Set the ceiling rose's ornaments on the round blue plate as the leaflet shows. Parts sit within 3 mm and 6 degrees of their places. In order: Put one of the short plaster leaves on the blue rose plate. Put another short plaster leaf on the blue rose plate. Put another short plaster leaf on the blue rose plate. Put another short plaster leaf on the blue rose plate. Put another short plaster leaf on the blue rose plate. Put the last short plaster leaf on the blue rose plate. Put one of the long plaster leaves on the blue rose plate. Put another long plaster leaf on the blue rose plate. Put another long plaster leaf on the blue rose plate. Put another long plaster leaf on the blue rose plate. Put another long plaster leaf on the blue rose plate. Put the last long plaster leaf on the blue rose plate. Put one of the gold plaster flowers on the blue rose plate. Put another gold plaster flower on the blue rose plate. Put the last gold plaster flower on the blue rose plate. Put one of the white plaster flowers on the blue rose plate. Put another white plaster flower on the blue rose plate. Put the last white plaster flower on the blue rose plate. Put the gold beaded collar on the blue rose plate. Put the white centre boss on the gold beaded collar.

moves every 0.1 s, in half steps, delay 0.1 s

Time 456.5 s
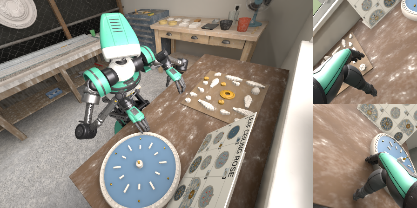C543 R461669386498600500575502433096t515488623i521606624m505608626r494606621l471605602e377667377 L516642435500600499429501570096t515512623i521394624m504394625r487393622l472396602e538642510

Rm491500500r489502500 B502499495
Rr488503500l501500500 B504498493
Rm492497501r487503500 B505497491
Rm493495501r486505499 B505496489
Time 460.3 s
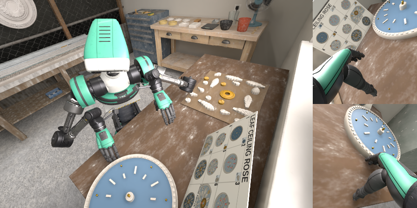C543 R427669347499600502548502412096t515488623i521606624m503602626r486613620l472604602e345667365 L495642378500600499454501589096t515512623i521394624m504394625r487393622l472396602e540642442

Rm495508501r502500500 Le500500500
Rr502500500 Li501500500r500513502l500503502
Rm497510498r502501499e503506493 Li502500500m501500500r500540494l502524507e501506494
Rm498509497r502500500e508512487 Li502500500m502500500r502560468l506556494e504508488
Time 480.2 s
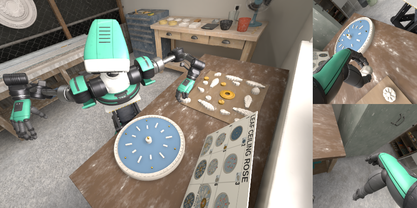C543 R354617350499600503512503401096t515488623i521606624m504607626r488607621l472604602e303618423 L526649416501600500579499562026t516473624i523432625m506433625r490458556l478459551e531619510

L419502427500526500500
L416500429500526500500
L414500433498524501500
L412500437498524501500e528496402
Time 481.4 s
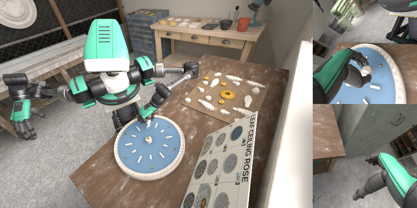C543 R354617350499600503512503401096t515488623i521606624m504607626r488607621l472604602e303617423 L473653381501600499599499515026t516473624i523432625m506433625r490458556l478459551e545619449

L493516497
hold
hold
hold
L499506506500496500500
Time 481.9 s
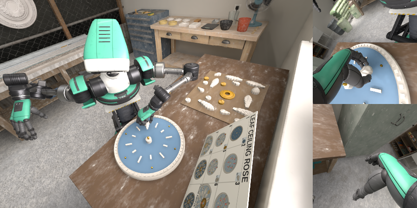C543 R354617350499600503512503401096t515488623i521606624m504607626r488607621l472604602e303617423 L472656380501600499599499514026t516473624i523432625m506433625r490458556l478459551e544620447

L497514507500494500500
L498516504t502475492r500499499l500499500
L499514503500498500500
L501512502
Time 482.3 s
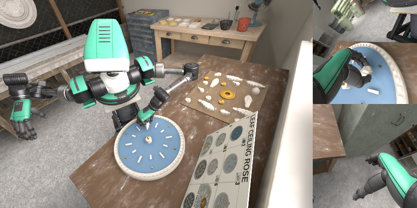C543 R354617350499600503512503401096t515488623i521606624m504607626r488607621l472604602e303617423 L471658381501600499599500516026t516473624i523432625m506433625r490458556l478459551e545621448

L500512500
L500510500
L500508500
hold
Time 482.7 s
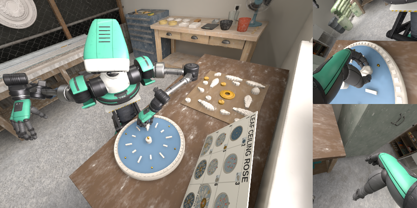C543 R354617350499600503512503401096t515488623i521606624m504607626r488607621l472604602e303617423 L472661381501600499599499517026t515473624i523432625m506433625r490457556l478458551e545622449

hold
hold
Lt501487497i499508498m500506498
Lt501500500i500501500m500501500
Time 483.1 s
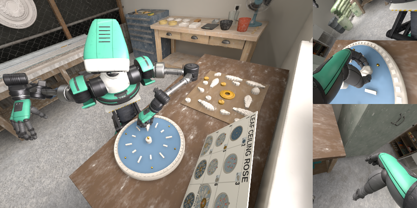C543 R354617350499600503512503401096t515488623i521606624m504607626r488607621l472604602e303617423 L472662381501600499599499517026t515473624i523432625m506433625r490457556l478458551e545622449

Lt500501500i500499500m500499500
Lt500501500i500498500m500498500
Lt500501500i500498500m500498500
Lt500502500i500497500m500497500
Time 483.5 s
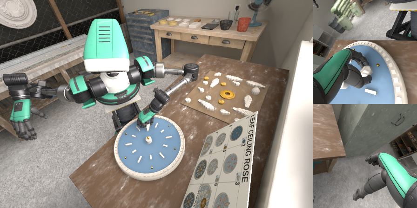C543 R354617350499600503512503401096t515488623i521606624m504607626r488607621l472604602e303617423 L472662381501600499599499517031t515476624i524430625m506431625r490457556l478458551e545622449

Lt500503500i500497500m500497500
Lt500503500i500498500m500498500r500501502l500501501
Lr500503503l501502505
L500500500m500499500r500502506l500501503
L500492500r500501504l501501505e500490500
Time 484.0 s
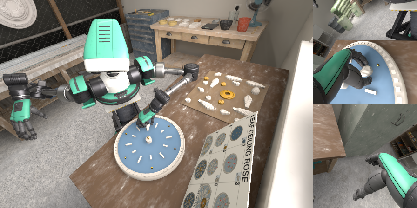C543 R354617350499600503512503401096t515488623i521606624m504607626r488607621l472604602e303617423 L472662381501600499599499517037t515479624i524427625m506427625r490460559l478460554e545622449

L500476500l501501504
L507458500500494500500t500503500i500498500m500498500r500500502
L521446498500484500500r500500502l500500502
L537450497500474500500t500502500r500500502l500500502
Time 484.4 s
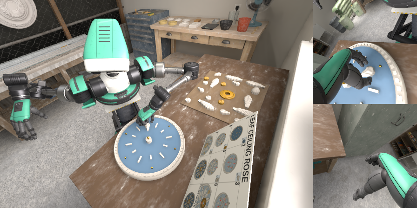C543 R354617350499600503512503401096t515488623i521606624m504607626r488607621l472604602e303617423 L473656381501600499598500520040t515481624i524426625m506426625r490460563l479461558e545620449

L547466498500468500500r500500502
L553482496500464500500r500500502
L555494496500464500500r500500502
L557500498502464499500
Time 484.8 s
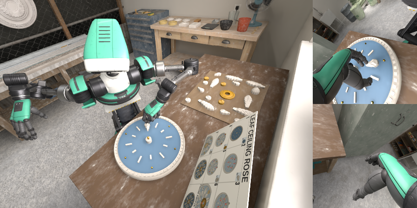C543 R354617350499600503512503401096t515488623i521606624m504607626r488607621l472604602e303617423 L483649380500600499590500543042t515482624i524425625m506425625r490460565l479461560e546618458

L557500498502462499500
L559498499500462500500
L560500500500462500500
L560500503499464498500
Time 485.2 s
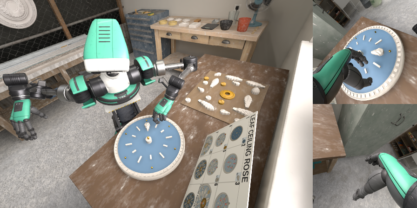C543 R354617350499600503512503401096t515488623i521606624m504607626r488607621l472604602e303617423 L496649380500600500575500567042t515482624i524425625m506425625r490460566l479461560e546618468

L561500505499464498500
L564500505502462499500
L565500507502462499500
L565498507499464498500
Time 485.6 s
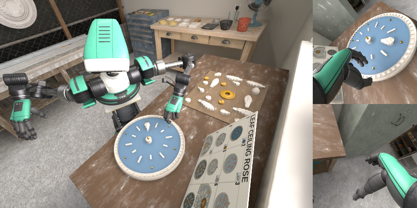C543 R354617350499600503512503401096t515488623i521606624m504607626r488607621l472604602e303617423 L509649381500600500553499585042t515482624i524425625m506425625r490460566l479461560e545618478

L566498509499464498500
L566500511500462500500
L567500513500462500500
L568500515502462499500
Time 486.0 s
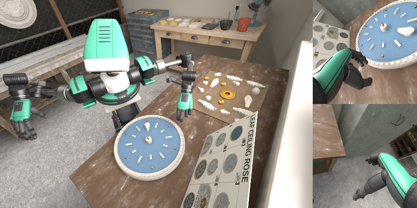C543 R354617350499600503512503401096t515488623i521606624m504607626r488607621l472604602e303617423 L523649383500600500528500596042t515482624i524425625m506425625r490460566l479461560e543619486

L569500516502462499500
L568500519500464500500
L569498521500464500500
L568498522501462497500
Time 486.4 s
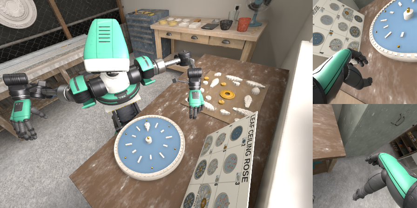C543 R354617350499600503512503401096t515488623i521606624m504607626r488607621l472604602e303617423 L538649387499600500500500600042t515482624i524425625m506425625r490460566l479461560e541619492

L568500522501462497500
L570500525500464500500
L569500528500464500500
L568500529502462499500e494506516
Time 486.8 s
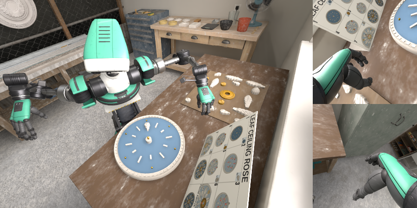C543 R354617350499600503512503401096t515488623i521606624m504607626r488607621l472604602e303617423 L553649392499600500473500596042t515482624i524425625m506425625r490460566l479461560e539619497

L566498530501462497500e495506513
L567500532499464498500e496504515
L567498535500464500500e495500513
L566498537500462500500e496502508
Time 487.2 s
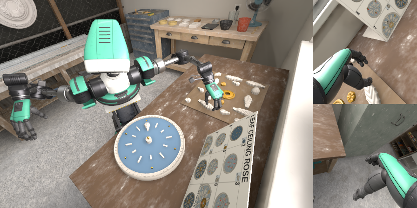C543 R354617350499600503512503401096t515488623i521606624m504607626r488607621l472604602e303618423 L568649399499600500447500585042t515482624i524425625m506425625r490460566l479461560e538620500

L565500539502462499500
L565500539502462499500
L563500540500464500500
L562498542499464498500
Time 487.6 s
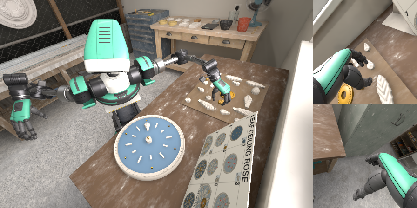C543 R354617350499600503512503401096t515488623i521606624m504607626r488607621l472604602e303618423 L583649408499600500424499564042t515482624i524425625m506425625r490460566l479461560e536620502

L562498545501462497500
L560500546502462499500
L560500546500464500500
L558500547500464500500
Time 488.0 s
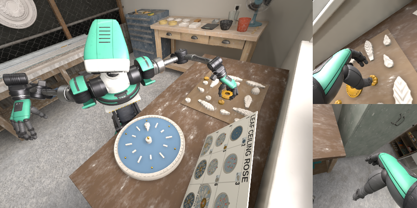C543 R354617350499600503512503401096t515488623i521606624m504607626r488607621l472604602e303618423 L595649417499600500410499544042t515482624i524425625m506425625r490460566l479461560e536619503

L557500549502462499500
L553500551502462499500
L553498551501462497500
L553498554502462499500
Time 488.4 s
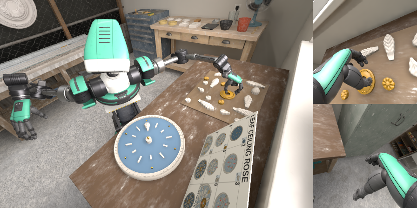C543 R354617350499600503512503401096t515488623i521606624m504607626r488607621l472604602e303618423 L607649428499600499402499517042t515482624i524425625m506425625r490460566l479461560e537619502

L550500553500464500500
L548500554500464500500
L547500555502462499500
L545500556502462499500
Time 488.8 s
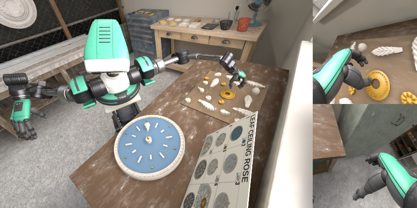C543 R354617350499600503512503401096t515488623i521606624m504607626r488607621l472604602e303618423 L618649440499600499401499489042t515482624i524425625m506425625r490460566l479461560e538619500

L544500555501464497500
L542498556501464497500
L541498557502462499500
L539502558500462500500
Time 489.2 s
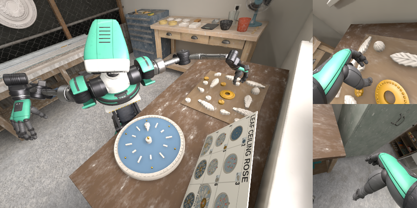C543 R354617350499600503512503401096t515488623i521606624m504607626r488607621l472604602e303618423 L629649454499600499409499459042t515482624i524425625m506425625r490460566l479461560e540619495

L537508559500462500500
L534516554502466499500
L528526546502470499500
L521532534502478499500
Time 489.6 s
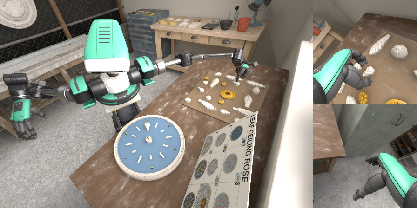C543 R354617350499600503512503401096t515488623i521606624m504607626r488607621l472604602e303618423 L636653465499600499422499437042t515482624i524425625m506425625r490460566l479461560e542620490

L511532519502488499500
L503522508501494497500
L501508502
L500500500500500500500
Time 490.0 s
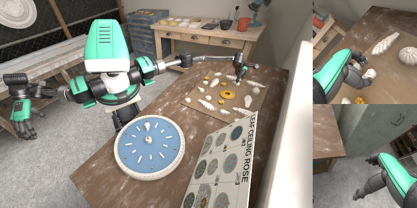C543 R354617350499600503512503401096t515488623i521606624m504607626r488607621l472604602e303618423 L637658468500600499426500433042t515482624i524425625m506425625r490460566l479461560e542620489

hold
hold
hold
L496510501
L494522502
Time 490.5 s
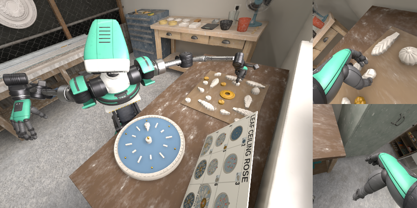C543 R354617350499600503512503401096t515488623i521606624m504607626r488607621l472604602e303618423 L637658468500600499426499433042t515482624i524425625m506425625r490460566l479461560e542620489

L495528503
L498526501
L500520500
L500512500
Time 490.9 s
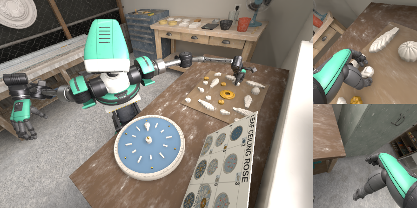C543 R354617350499600503512503401096t515488623i521606624m504607626r488607621l472604602e303618423 L637663468500600499426499433042t515482624i524425625m506425625r490460566l479461560e542621491

L498506501
hold
hold
Lt500497500i500503500m500502500
Lt500492500i500509500m500508500
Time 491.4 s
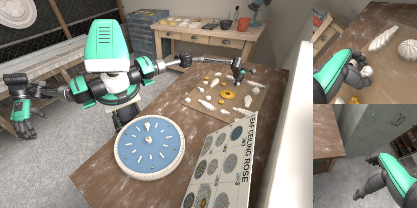C543 R354617350499600503512503401096t515488623i521606624m504607626r488607621l472604602e303618423 L636665468500600499426499433042t515482624i524425625m506425625r490460566l479461560e542621491

Lt500494500i500506500m500506500
Lt501492499i500503499m500503499r500500499l500500499
Lt502483496i499507498m500506498r500500497l500500497
Lt503474492i498513496m500511496l501500497
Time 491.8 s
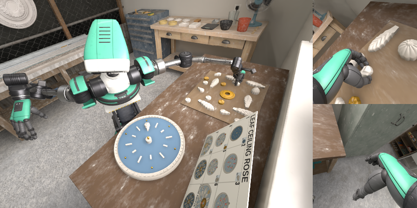C543 R354617350499600503512503401096t515488623i521606624m504607626r488607621l472604602e303618423 L636665468500600499426499433029t515475624i524431625m506431624r490460565l479461559e542621491

Lt502475492i498514496m500512496r500500497
Lt502475492i498516496m500513496r500500497l501499498
Lt502475491l500500498
Lr500500497l500500498
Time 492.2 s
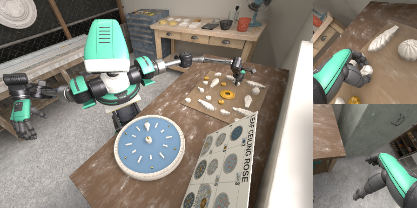C543 R354617350499600503512503401096t515488623i521606624m504607626r488607621l472604602e303618423 L636665468500600499426499433026t515473624i523432625m506432624r490460562l479460556e542621491

Lt503474491l500500498
L500496500r500499497l500499498
L500482500
L499464498r499499498l500499498
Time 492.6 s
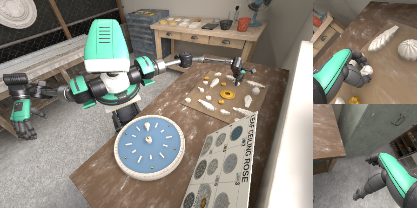C543 R354617350499600503512503401096t515488623i521606624m504607626r488607621l472604602e303618423 L636664468500600499426499433026t515473624i524432625m507433625r490459558l479460553e542621491

L492444484500504500500
L482434466500508500500
L467444440500514500500m499512495r500499499l500499499
L456464421500518500500
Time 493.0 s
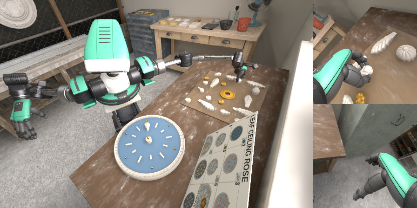C543 R354617350499600503512503401096t515488623i521606624m504607626r488607621l472604602e303618423 L635654465500600499424499435026t515473624i524432625m507433625r490459557l478459552e542620491

L448484412500520500500
L441496409500522500500
L439500409501522502500
L438500412501522502500
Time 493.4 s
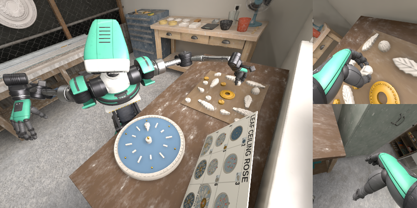C543 R354617350499600503512503401096t515488623i521606624m504607626r488607621l472604602e303618423 L622649444501600499414500448026t515473624i524432625m506433625r490458556l478458551e542620491

L435500414499522503500
L433500415498520501500
L430500417498520501500
L428500418498522501500
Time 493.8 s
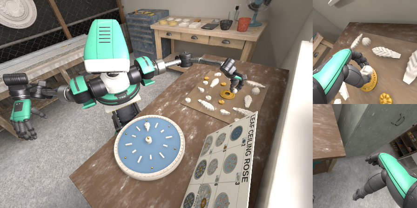C543 R354617350499600503512503401096t515488623i521606624m504607626r488607621l472604602e303618423 L610649428501600500408500461026t515473624i524432625m506433625r490458556l478458551e543620489

L428500421501522502500
L426500422501522502500e510496469
L424500423498520501500e508498468
L421498425498520501500e508500466
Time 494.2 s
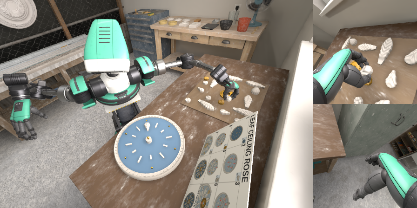C543 R354617350499600503512503401096t515488623i521606624m504607626r488607621l472604602e303618423 L593649408500600500403500478026t515473624i524432625m506433625r490458556l478458551e545621482

L420502428501522502500e508504461
L419498429500522500500
L415500432498522501500
L415500434498520501500
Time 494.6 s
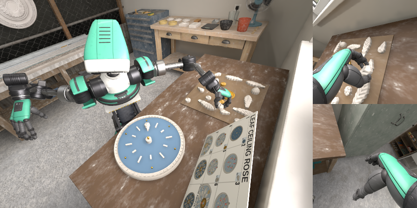C543 R354617350499600503512503401096t515488623i521606624m504607626r488607621l472604602e303618423 L578649394501600500400501491026t515473624i524432625m506433625r490458556l478458551e546621475

L414500437501520502500
L413498438501522502500
L411498439498522501500
L409500440498522501500e495498443
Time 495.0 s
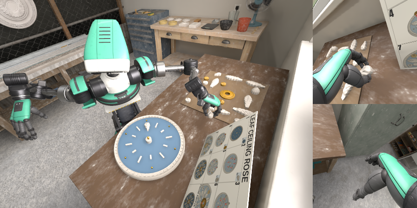C543 R354617350499600503512503401096t515488623i521606624m504607626r488607621l472604602e303618423 L557649379500600500400500509026t515473624i524432625m506433625r490458556l478458551e546623461

L409500443500522500500e493496440
L408498446500522500500e490498439
L405500448500522500500e486500432
L403498449498522501500e484482441
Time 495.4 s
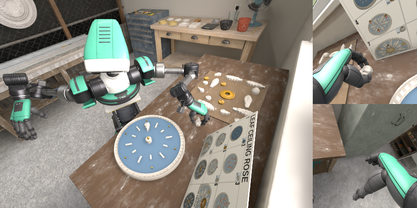C543 R354617350499600503512503401096t515488623i521606624m504607626r488607621l472604602e303618423 L537649366500600500403501525026t515473624i524432625m506433625r490458556l478458551e544622447

L403500452498522501500e481462443
L402496455500522500500e476450444
L402500458501522502500e473468439
L400498459499522503500e471474442
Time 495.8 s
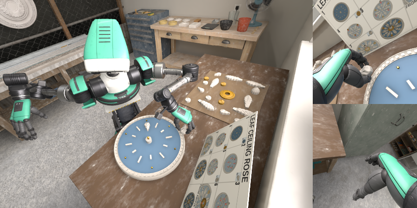C543 R354617350499600503512503401096t515488623i521606624m504607626r488607621l472604602e303618423 L518649357501600500408501539026t515473624i524432625m506433625r490458556l478458551e541616438

L399500462500524500500e466474443
L399496464498524501500e458474441
L397500468500524500500
L397498468498524501500
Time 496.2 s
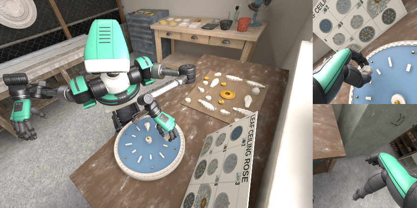C543 R354617350499600503512503401096t515488623i521606624m504607626r488607621l472604602e303618423 L497649349500600500416500554026t515473624i524432625m506433625r490458556l478458551e533610424

L396500471498524501500
L396500474498524501500e448494448
L398500477500524500500e446492452
L402502479500522500500e448496458
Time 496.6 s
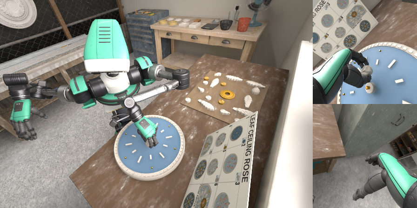C543 R354617350499600503512503401096t515488623i521606624m504607626r488607621l472604602e303618423 L472649341501600500428501570026t515473624i524432625m506433624r490458556l478458551e519609409

L417510484498518501500e456502467
L438520491498514501500
L463526496498510501500
L482524498
